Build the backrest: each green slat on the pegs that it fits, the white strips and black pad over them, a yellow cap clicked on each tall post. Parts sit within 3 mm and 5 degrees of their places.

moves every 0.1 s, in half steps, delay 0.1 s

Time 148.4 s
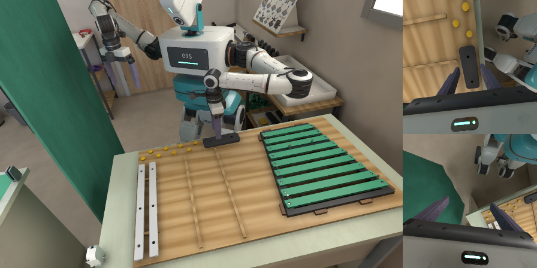C540 R400617490500600501590500457128e371546559 L500666448500600500483500599062e572599427

hold
hold
L498516499
L498532499
L498536499
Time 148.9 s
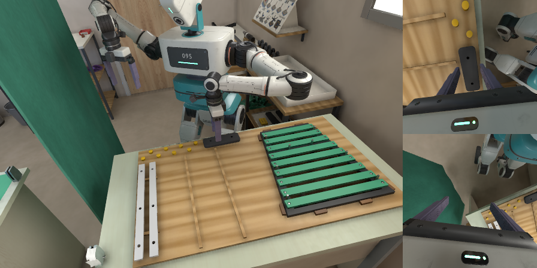C540 R400617490501600501590500457128e371546559 L500669448500600500483500599062e572601427

L498530499
L500528500
L500524500
L500514500
hold
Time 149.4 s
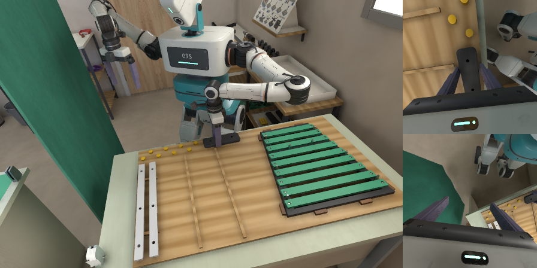C540 R400617490501600501590500457128e371546559 L499677448500600500483500599062e572605427

hold
L500500500500500500460
L500500500500500500460
L500500500500500500460
L500500500500500500460
L502500501500500500490
L500500500500500500490
L500500500500500500490
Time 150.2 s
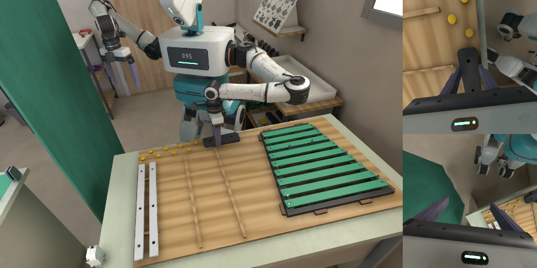C540 R400617490501600501590500457128e371546559 L499677448500600500483500599053e572605427

hold
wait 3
L500478500
L501452498
L505428496
L515418490
